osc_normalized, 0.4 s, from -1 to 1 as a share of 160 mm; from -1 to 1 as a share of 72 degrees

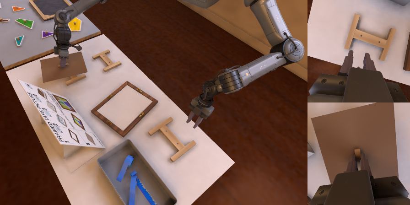R 551 -524 97, 27 -17 -95, -54 -84 0, 13. L 477 329 147, 36 -6 -93, -15 -99 0, 30. Base. Camera 1004 425 960, -51 -31 -80, -57 82 4

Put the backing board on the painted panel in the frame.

[-0.201, 0.665, 0.008, -0.002, 0.002, 0.093, 1.00, 0.000, 0.000, 0.000, 0.000, 0.000, 0.000, 0.36, 0.000, 0.000, 0.000]
